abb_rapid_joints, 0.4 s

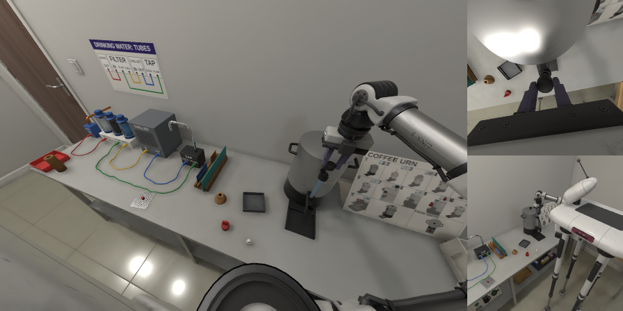R joints 71 106 -77 102 -72 98 -146, 698 -148 348, 1 0 -100, -1 -100 0, 31. Torso joints 677. Base. Camera 248 29 715, 69 26 -68, 35 -94 0
MoveAbsJ [71.5,106.1,-77.2,101.6,-71.8,98.3,-146.1], vmax, fine, tool0;
g_MoveTo 31.1;
Set_torso [677.4];
Set_base [0.0,0.0,0.0];

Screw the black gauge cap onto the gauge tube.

MoveAbsJ [71.6,105.3,-78.0,102.4,-72.7,97.5,-145.8], vmax, fine, tool0;
g_MoveTo 19.7;
Set_base [0.1,0.0,0.0];
